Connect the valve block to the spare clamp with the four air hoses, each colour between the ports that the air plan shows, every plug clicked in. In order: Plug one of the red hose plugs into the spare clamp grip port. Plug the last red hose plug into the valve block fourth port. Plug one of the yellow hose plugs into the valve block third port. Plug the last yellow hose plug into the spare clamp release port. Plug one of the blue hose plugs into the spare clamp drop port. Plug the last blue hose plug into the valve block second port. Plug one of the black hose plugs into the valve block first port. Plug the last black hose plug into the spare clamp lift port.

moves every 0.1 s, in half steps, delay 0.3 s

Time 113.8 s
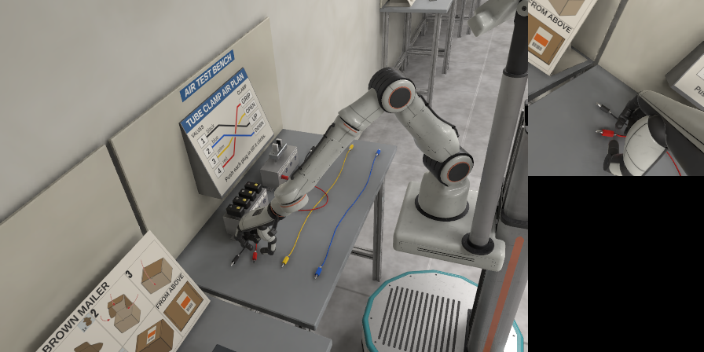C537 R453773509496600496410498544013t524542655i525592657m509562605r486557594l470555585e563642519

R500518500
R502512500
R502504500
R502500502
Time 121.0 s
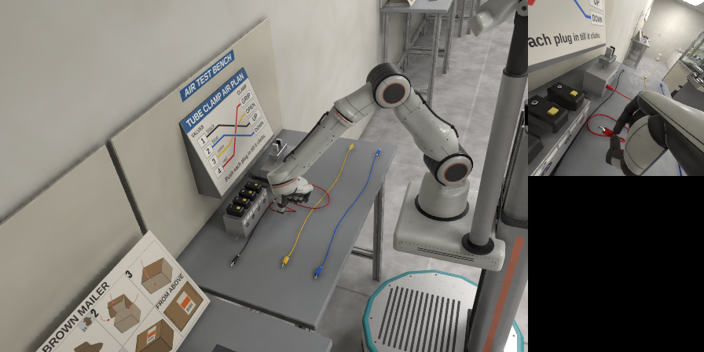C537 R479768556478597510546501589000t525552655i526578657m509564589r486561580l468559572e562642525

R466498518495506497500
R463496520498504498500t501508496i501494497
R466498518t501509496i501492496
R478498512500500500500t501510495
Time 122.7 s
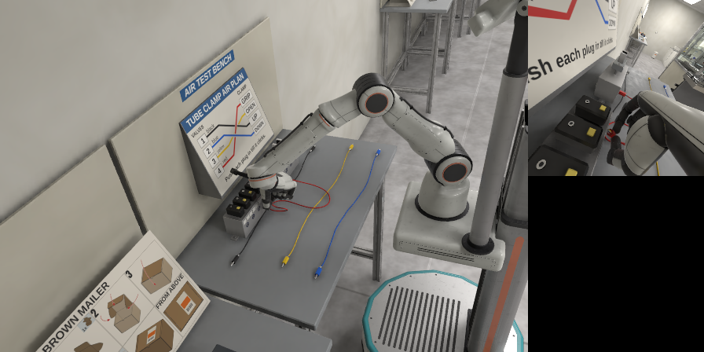C537 R466767562481598509551502586000t523552655i529577656m509564589r486561580l468559572e552649528

R489496506500502500500
R489498506t505518490i503483490
hold
hold
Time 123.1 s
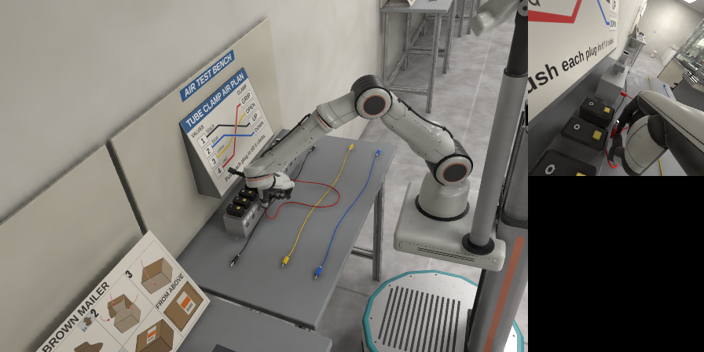C537 R464767563481598509552502585000t522558653i528572654m509564589r486561580l468559572e550651528

R487498506500500500500
R485498506500502502500
R485498506500504502500
R485498506500504502500
hold
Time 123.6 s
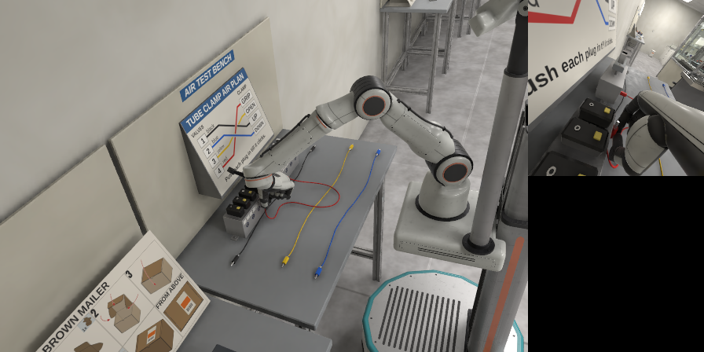C537 R464767563481598510554502584000t521558653i527573654m509564589r486561580l468559572e550651528

hold
R485498508500496500500
R485498508500492500500
R485498508500492498500
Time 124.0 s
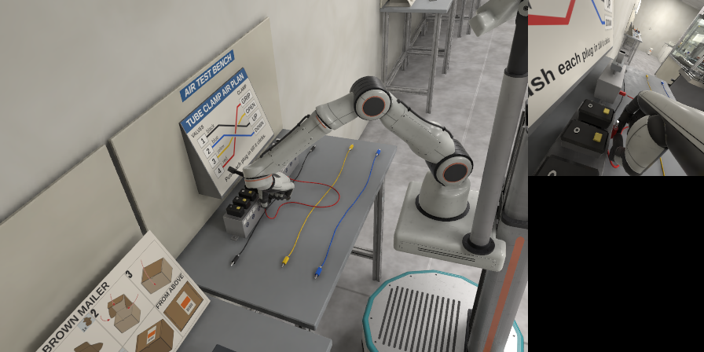C537 R464767563479597511556503583000t521559653i527573654m509564589r486561580l468559572e550651528

R485498508500492498500
R485498508500492500500
R485498508500492500500
hold
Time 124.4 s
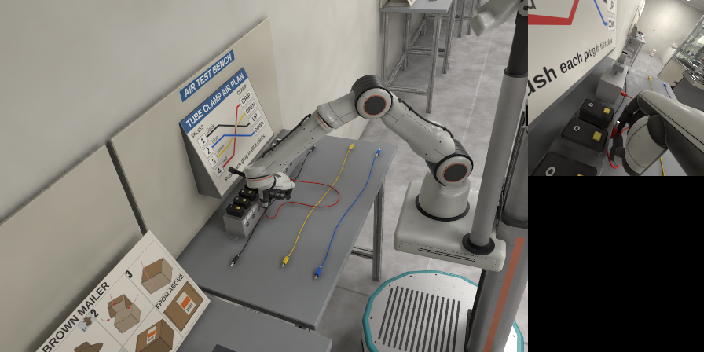C537 R464767563479597510553503585000t521558653i527573654m509564589r486561580l468559572e550651528

hold
R485498506500502498500
R485498506500506498500
R485498506500508500500
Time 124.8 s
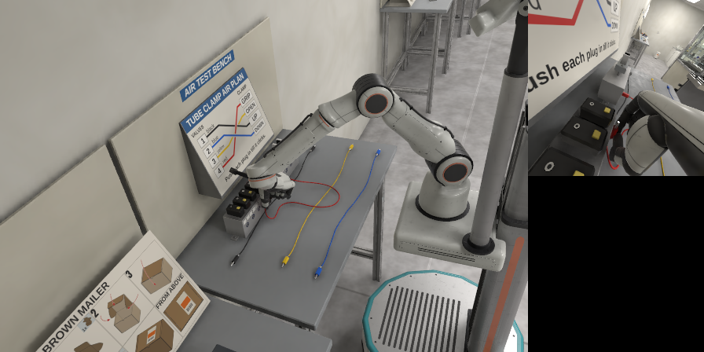C537 R464767563478597509549503587000t521558653i527573654m509564589r486561580l468559572e551650528

R485498506498508500500
R485498506498506498500
R485498506500506498500
R485498505500508500500
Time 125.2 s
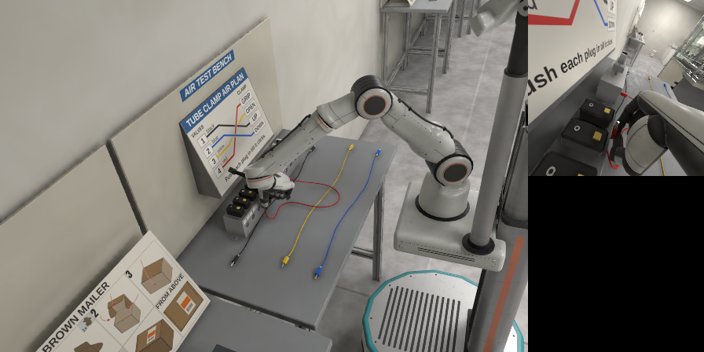C537 R464767563479597511554502584000t521559653i527573655m509564589r486561580l468559572e550651528

R485498505500506500500
hold
R485498506500500498500
hold
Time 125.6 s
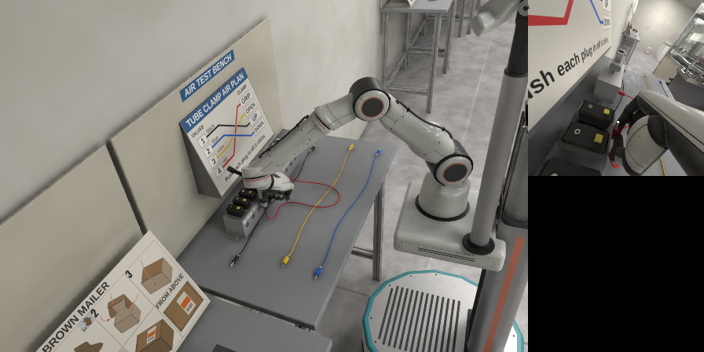C537 R464767563480597511559503581000t520559653i527573655m509564589r486561580l468559572e549652528

hold
R485498506500496500500
R485498508500494502500
R485498508500492502500
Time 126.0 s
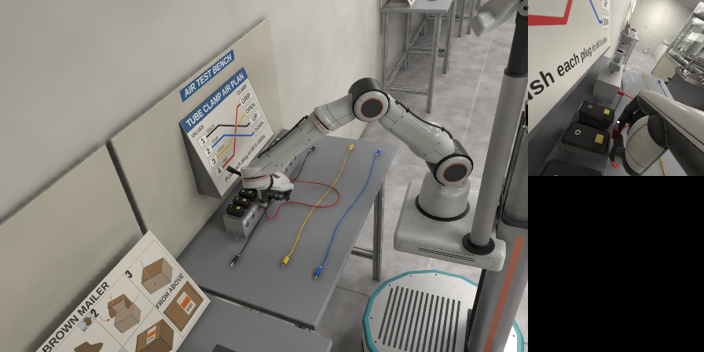C537 R464767563480597512559503581000t520559653i527573655m509564589r486561580l468559572e548652528

R485498508502492502500
R485498508502492502500
R485498506500492502500
hold
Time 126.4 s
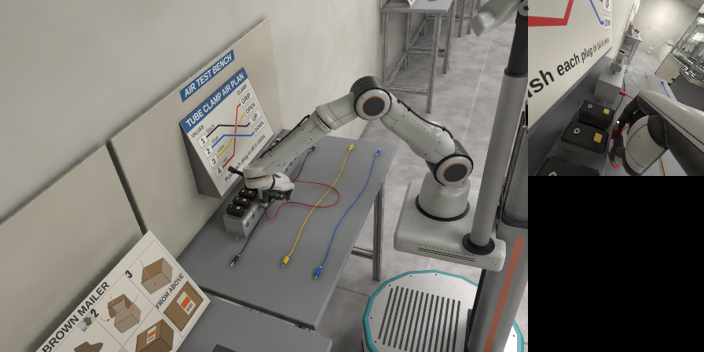C537 R464767563478597511556503583000t520559653i527573655m509564589r486561580l468559572e550651528

R485498506
hold
hold
R485498506497500496500
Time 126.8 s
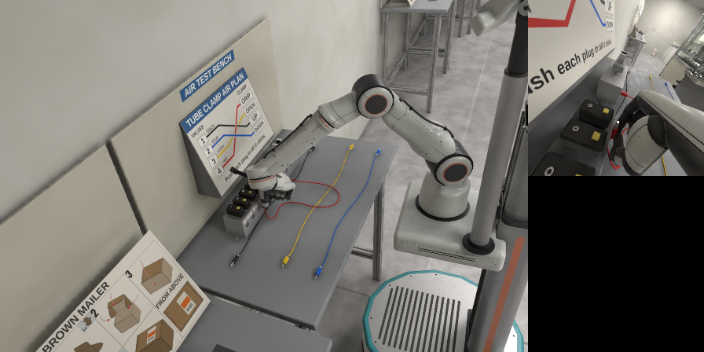C537 R463767563476596511553503585000t520559653i527573655m509564589r486561580l468559572e551650528

R483496507494500491500
R483496507494498489500
R483496507496498490500
R483496507497498494500
hold
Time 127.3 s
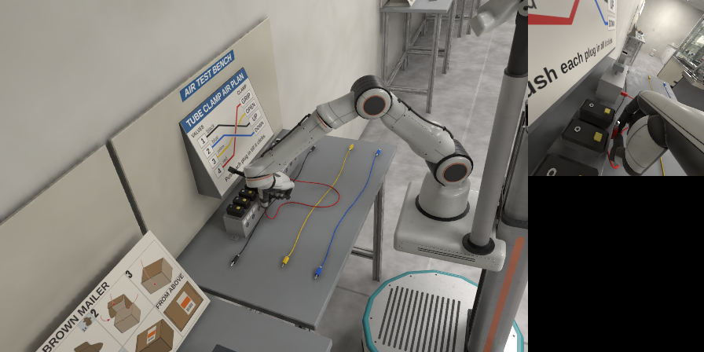C537 R464767563480598509553503584000t520559653i527573655m509564589r486561580l468559572e550651529

hold
R490496504t507516492i503484491
R498494500t506514493i502486493m500500499
R511494494500498498500t506512494i502487494
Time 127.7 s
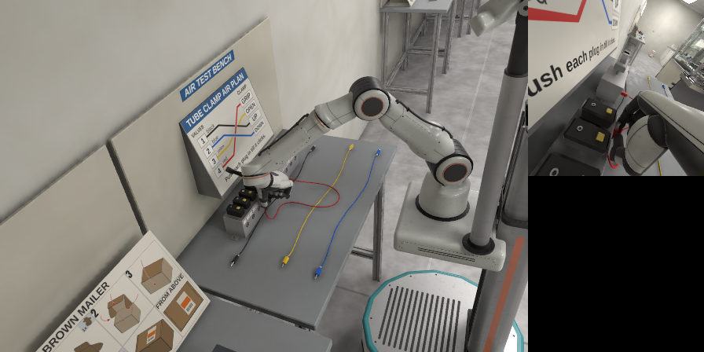C537 R464767563483598507553503585000t520559653i527573655m509564589r486561580l468559572e549652529

R526492486500494498500t505511494i501488494
R541492479500486498500t504512494
R547492476500478500500t503510496i498492496
R548492474502472502500t502510495i494495497
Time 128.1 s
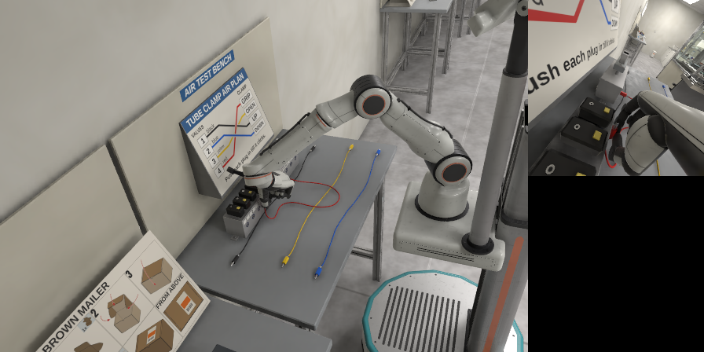C537 R465767562483598507551502586000t523558654i529572655m509564589r486561580l468559572e550650529

R545492475502468502500t502510496m500500501
R526494484500478500500t503510496i500493496m500500502r500500501l501500501
Rt504511495i502492495
R502500502t503510495i501492496m500500501
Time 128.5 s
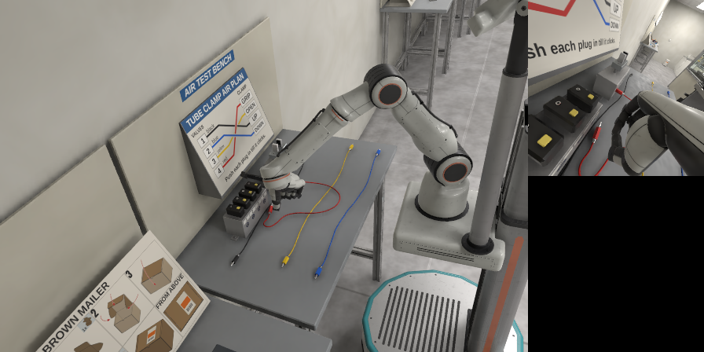C537 R474765556481598505535502594000t522557654i527572656m509564588r486561580l468559572e560643527

Rt503509495i501493496r499500499
Rt503504497i501498498m500501496r499501497l500501497
Rt502500499i500501500m500501498r500501498l500501498
Rm500499502r500500501l500499501
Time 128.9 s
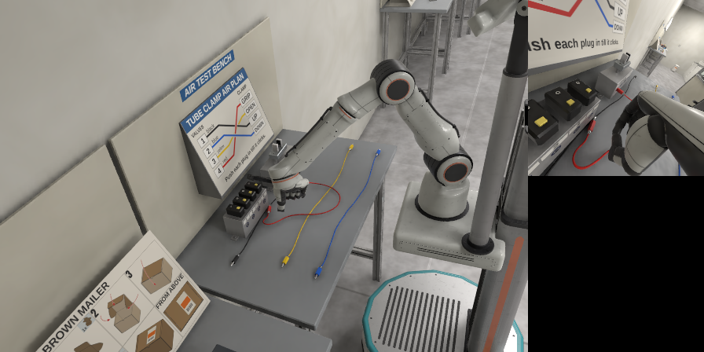C537 R476765555481598504529502596000t522558655i527572656m509564590r486561581l469559573e565640526

R497500494t502499499i500503500m500498505l501498503
R487502484502502502500t501493500i499509501m500497509r500499505l501497507
R473504472504504501500t501487502i499515501m499499512r501495509l500499507
R464506463504506501500t500488501i498513501m499500512r501497510l501498509
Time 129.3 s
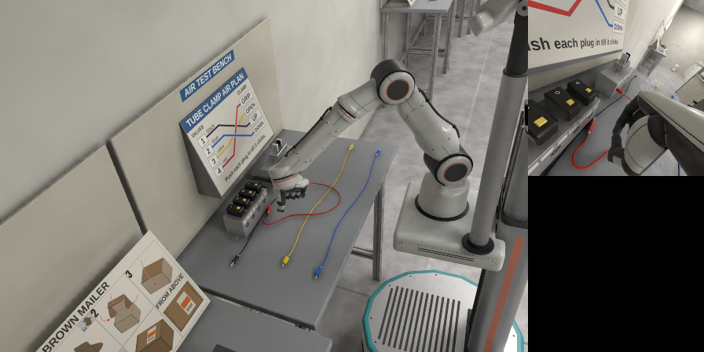C537 R476765555481598504529502596000t523556654i527574656m509564589r486561579l468560571e565640526

R459508458504506501500t500493500r500498507
R459512458505506503500t500498499r499501505l502498504
R464520467503504504500m500500501r499500503l501500502
R472528478502502502500t500501500
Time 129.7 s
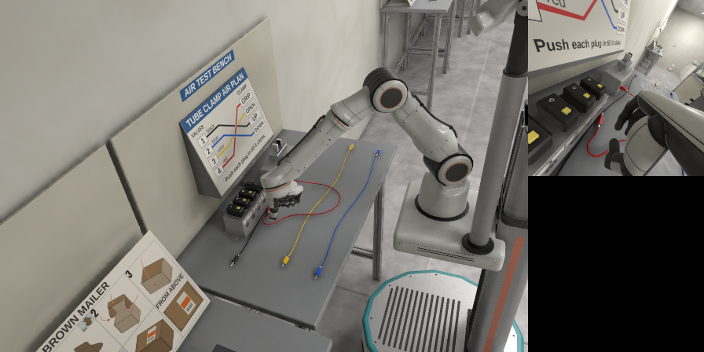C537 R470767548481598507532499595010t524544655i525589657m509562604r487557590l469556582e559644523

R482532489500502502500
R491532497
R499524504
R503514504
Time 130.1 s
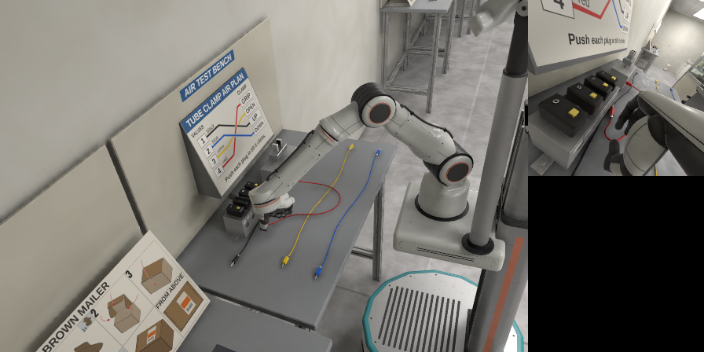C537 R462772542481597511535497593011t524543654i525590657m509562605r486557594l470556585e551651518

R504506501
hold
hold
hold
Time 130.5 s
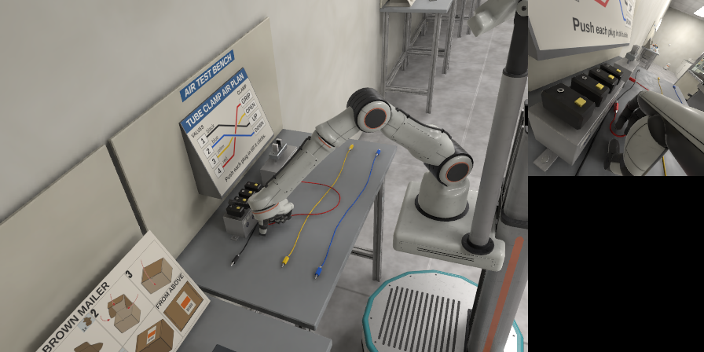C537 R461777542480597511536497593011t524544655i525590657m509562605r486557594l470556585e547655518

Rt500504500i500496499
hold
Rt500504500i500496500
Rt500503500i500496500
hold
Rt500502500i500496500
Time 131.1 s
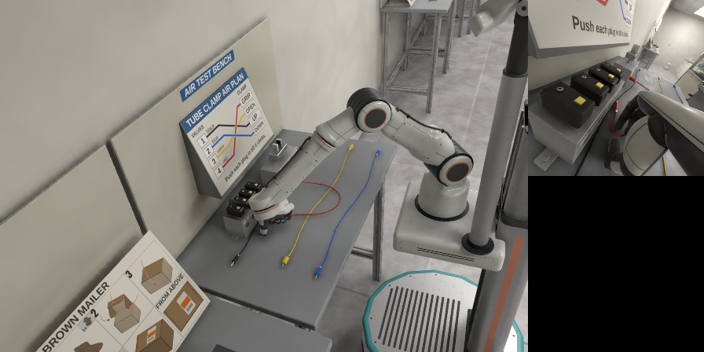C537 R461777542480597510536497593008t524546655i525589657m509562605r486557594l470556585e547655518

Rt500503500i501496500
Rt500503500i501496500
Rt500503500i501495500
Rt500504500i500496500
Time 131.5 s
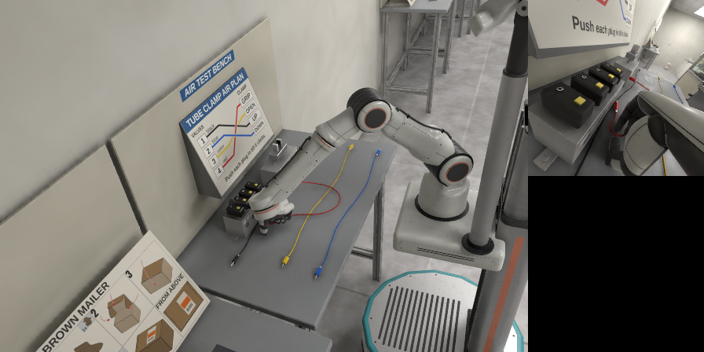C537 R461777542480597510536497593003t524549655i525585657m509562605r486557594l470556585e547655518

Ri500495500
Rt500504500i500495500
Rt500504500i501495499
Rt500505499i501494498
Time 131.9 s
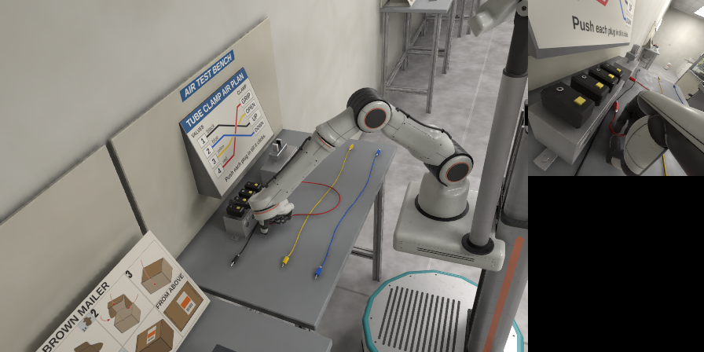C537 R461777542480597510536497593000t524553655i526579657m509562605r486557594l470556585e547655518

Rt500505499i501493498
Rt500502498i500496498
Rt501505497i501494496m500500497r500500497l500500497
Rt501508496i501492495m500500495r500500496l501500496
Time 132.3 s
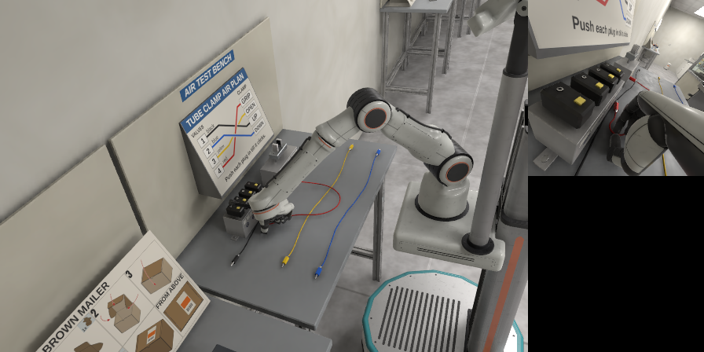C537 R461777542480597510536497593000t524556656i526577658m509562605r486557594l470556585e547655518

Rr500500496
Rm500500495r500500496l501501496
Rm500500496r500500496
Rm500500496r500501496l501501497
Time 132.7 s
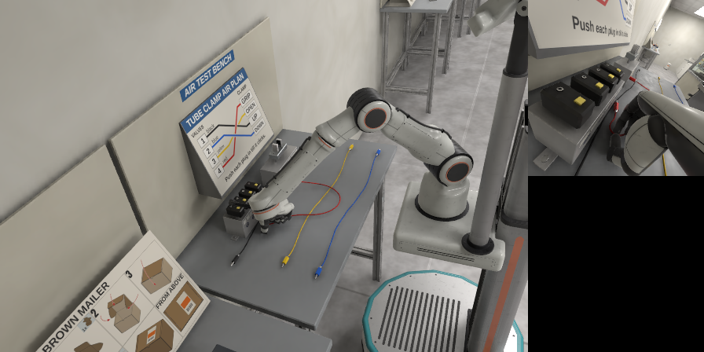C537 R461777542480597510536497593000t524556655i526576658m509562603r486557592l470556583e547655518

Rm500500496r500501496l500501497
R508498499m500500496r500501496l500501497
R515494494m500500496r500501496l500501497
R529492489m500500496r500501497l500501497
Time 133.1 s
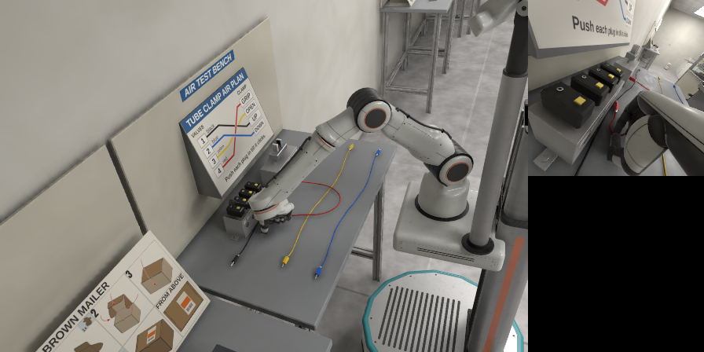C537 R461777542480597510536497593000t524556655i526575657m509562597r486557586l470557578e547655518

R544490485m500501497r499501497l500501497
R554492483m500502498r499502498l500501498
R556492481m500502498
R560494482r500502499
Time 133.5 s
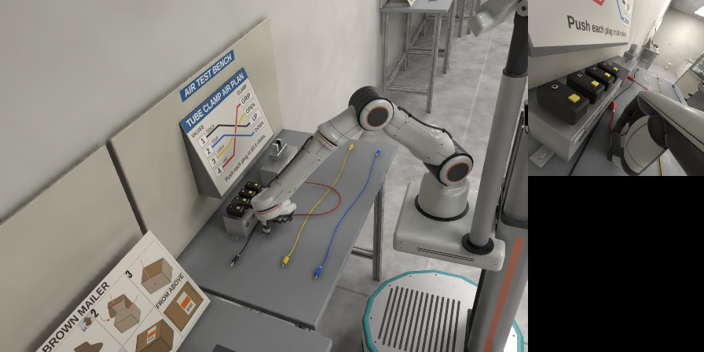C537 R463776541479597510536498593000t524556655i526575657m509562592r486558582l469558575e549653517

R564496482r500502499
R568496483
R568496483
R564498484500500498500
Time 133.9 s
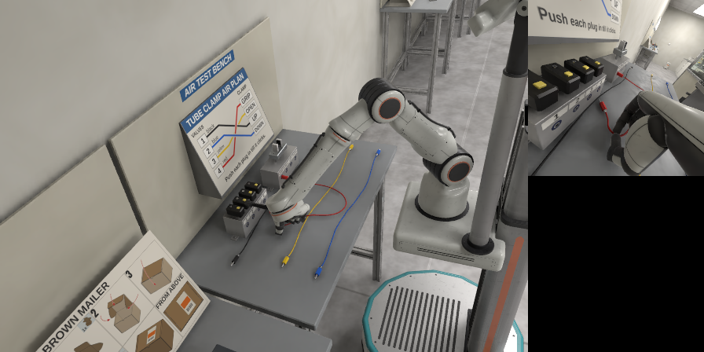C537 R476775536479597510535498593000t524556655i526575657m509564589r486560580l469559572e557647516

R563502486
R551502490
R534500495
R518500497
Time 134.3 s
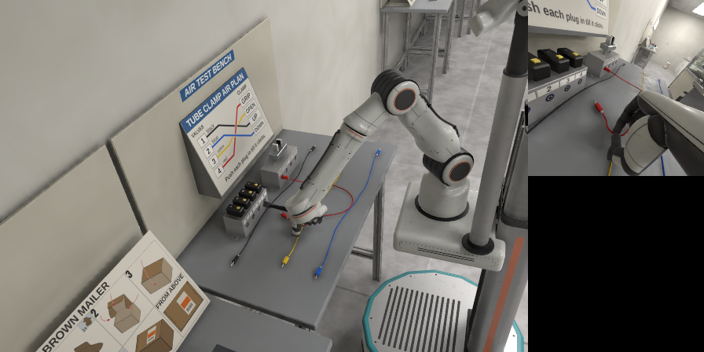C537 R488775533479597510535498594000t524556655i526575657m509564589r486561579l469559572e565641515

hold
hold
hold
hold
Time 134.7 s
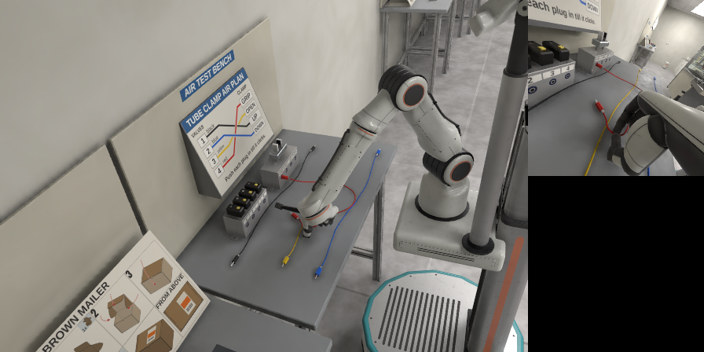C537 R498775530479597510535498593000t524556655i526575657m509564589r486561579l469559572e569639514

hold
R502500502t501506497m500500501
R502502502t500500498i500500498m500500503r500498503l501498503
Rt500491499i499510499m500499507r500498505l501498504
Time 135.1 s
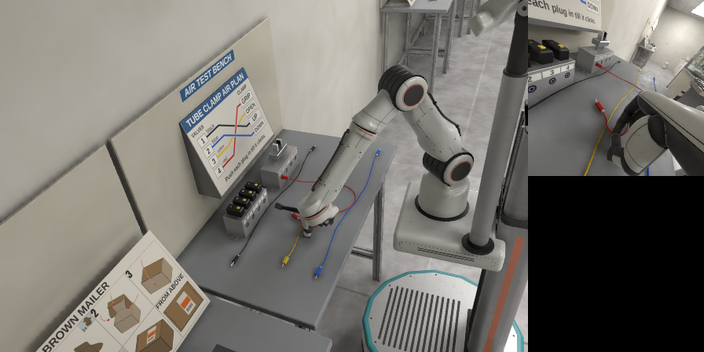C537 R498776530480597510535497593000t524556655i526575657m509564589r486561579l469559572e568639514

Rt500486501i498515500m500498514r500498509l501498508
Rt500486501i498515500r500498507l500498506
R500496500t500493500i499507500r500499504
R500484500500502500500m499500503r500500503l500500502
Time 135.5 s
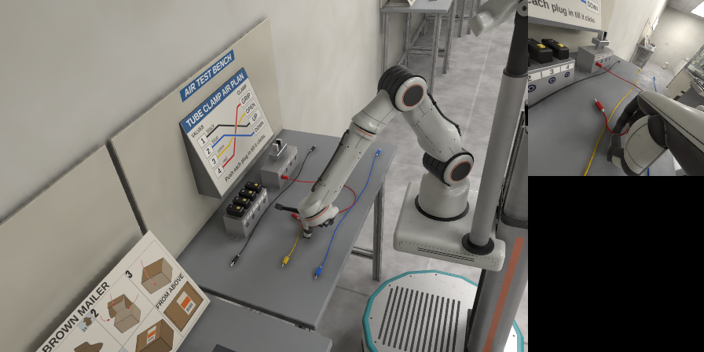C537 R498776530480597510536497593000t524554654i526578656m509564592r486559582l469558575e568639514

R501474504500506500500m499500502r500500503l501500502
R497472521500518500500r500500503l501500502
R492478536500530500500m500500501r500500503l501500502
R489488544500534500500r500499502l501500502
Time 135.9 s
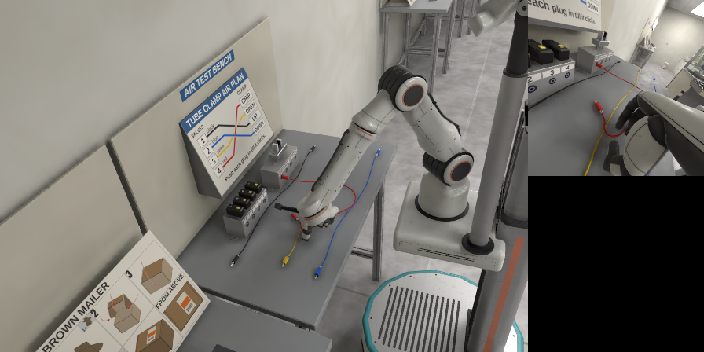C537 R498776530480597510536497593014t524542654i524592657m509562603r486558589l469556581e569639515

R487496547500536500500
R483502545500536500500
R479504544502534500500
R477510534502530500500
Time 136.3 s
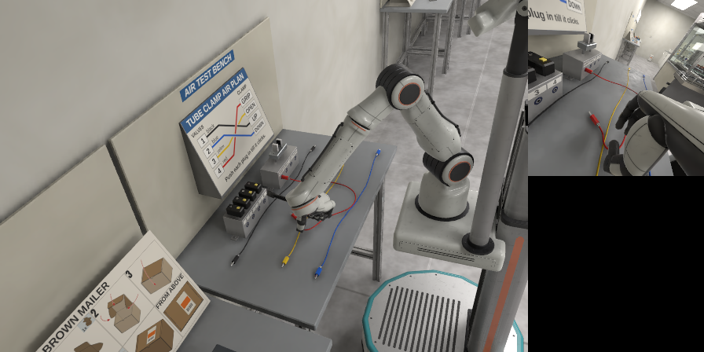C537 R497770535482597513550498586014t524542654i524592657m509562605r486558593l470556583e567640517

R477514522500522502500
R485510510500512502500
hold
R502498500
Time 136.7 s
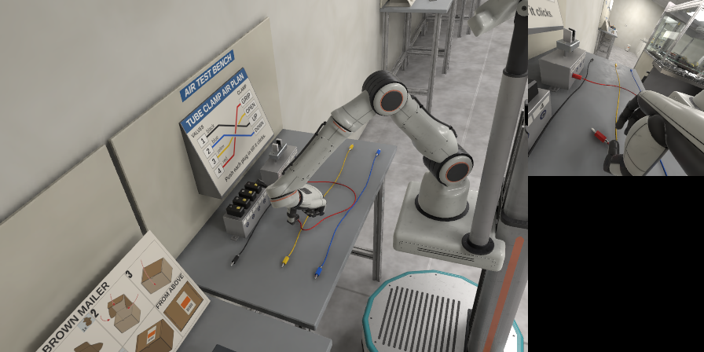C537 R492771546487597518573497568014t524542654i524592657m509562605r486557594l470556584e557645521

hold
hold
R502498502
R498502502
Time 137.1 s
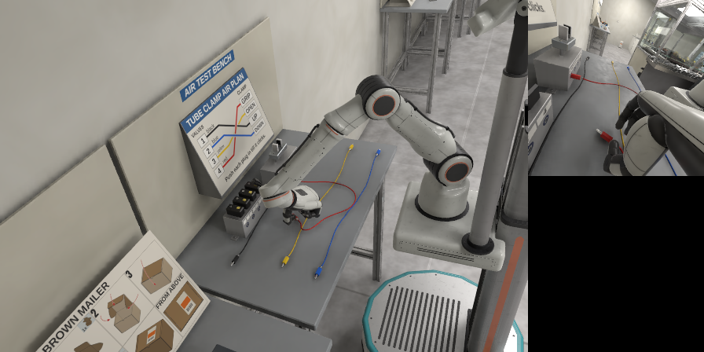C537 R490773547488597519577497564014t524542654i524592657m509562605r486557594l470556584e554648522

R492508503t500503500i500497499m500500499r500500499l500500499
R493512505t500502500i500498500m500500501r500500501l500500501
R495516507t500501500m500500501r500501500l500500501
R497516507t500502499i500497499m500500498r500501498l500500499
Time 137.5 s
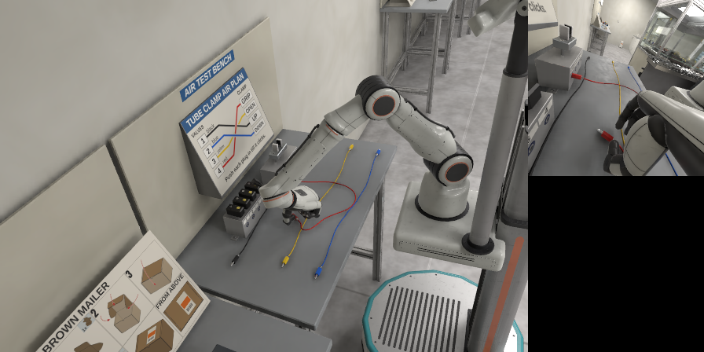C537 R489774547487597519577497564014t524542654i524592656m509562605r486557594l470556584e554648521

R501512504t500499500i500499500m500501500r499500500l501500500
R502506502t500501500i500497499m500500499r500500499l500500499
Rt500500501i500500501m500500502r500500501l500500501
Rt500501500i500498499m500500501
